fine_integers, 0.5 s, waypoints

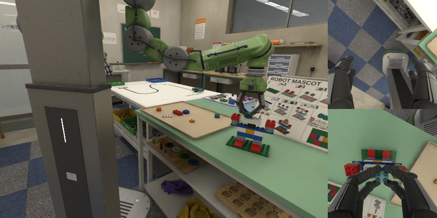R 108 -655 147, 0 -1 -100, 27 96 -1, 2, tips 19 -9 145, 18 9 145, -18 10 145, -18 -12 146. L 397 231 241, 0 0 -100, 0 -100 0, 126, tips 18 74 147, 18 -74 147, -18 -74 147, -18 74 147. Base. Camera -630 -495 369, 92 25 -30, 27 -96 1
10770,-65505,14683,4204,31112,-113,246,1918,-947,14530,1842,899,14486,-1842,988,14513,-1842,-1203,14555,39651,23137,24108,31414,-12,5,12610,1842,7400,14657,1842,-7408,14653,-1842,-7408,14654,-1842,7407,14654,0,0,0

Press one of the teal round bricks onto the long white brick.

10787,-65554,14818,4235,31121,41,4353,1829,-2981,14654,1842,2888,14657,-1842,2886,14612,-1842,-2929,14646,39687,22938,24163,31425,-9,12,12610,1842,7400,14657,1842,-7408,14653,-1842,-7408,14654,-1842,7407,14654,-9,1,-7
